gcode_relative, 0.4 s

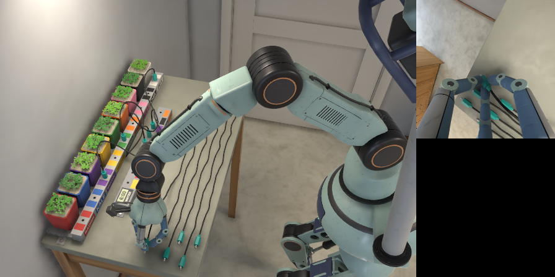R 500 311 886, 1 36 -93, -3 -93 -36, 11, tips 0 -14 144, 12 6 144, -11 6 144. Base. Camera 214 810 1909, 16 -65 -74, -97 -23 0

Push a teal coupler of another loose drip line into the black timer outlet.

G91 G1 X0.6 Y-3.9 Z8.1 A0.0 B0.0 C0.0 S0.5
M100 (thumb) 0.0 3.3 -1.5
M100 (index) -4.5 -1.6 -3.1
M100 (middle) 3.8 -2.5 -3.1
